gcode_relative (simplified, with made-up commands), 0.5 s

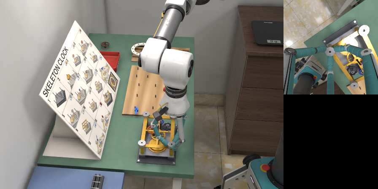R 575 154 73, 3 2 -100, 21 -98 -1, 18, tips 0 -18 198, 13 6 198, -12 6 198. Base. Camera 770 931 946, -10 -76 -65, -99 15 -2

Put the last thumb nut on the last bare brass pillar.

G91 G1 X-1.4 Y1.5 Z-0.3 A-0.1 B-0.2 C-59.7 S3.0
